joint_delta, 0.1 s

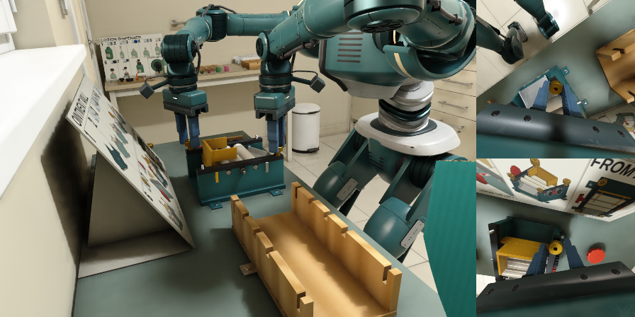R joints 95 15 -100 81 -84 82 -140, 495 -28 106, 0 0 -100, 44 -90 0, 34. L joints 107 33 -109 128 -85 74 -134, 322 93 107, 0 0 -100, 71 70 0, 24. Torso joints 301. Base. Camera 614 769 384, -26 -88 -38, -95 31 -6

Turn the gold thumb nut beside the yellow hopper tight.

R494499508495498509332500 L498501505502501504332476 B500500500
